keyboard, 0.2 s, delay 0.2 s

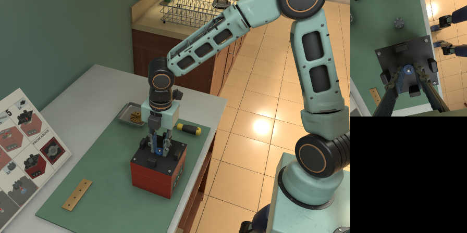R -16 691 617, 0 100 0, 93 0 -36, 27. Base. Camera 855, 3 67 74, 100 -5 0

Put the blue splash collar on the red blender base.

> z12
